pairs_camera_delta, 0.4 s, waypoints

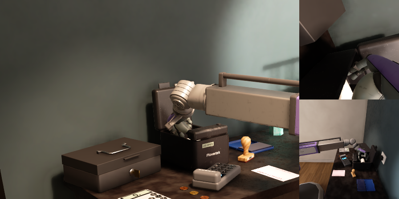R 119 127 1607, 46 75 47, -56 -17 81, 58, tips 15 11 122, 24 85 123, 6 84 123, -9 31 77, -18 32 68. Camera 492, -5 -98 -18

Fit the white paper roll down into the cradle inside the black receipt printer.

position x=+2 y=-79 z=-15 rotation rx=-0.3 ry=+0.1 rz=-0.4 grip=+12 thumb thumb_x=+0 thumb_y=-8 thumb_z=+0 index index_x=-1 index_y=+7 index_z=-1 middle middle_x=+0 middle_y=+8 middle_z=+0 ring ring_x=+0 ring_y=+0 ring_z=+0 little little_x=+0 little_y=+1 little_z=+3
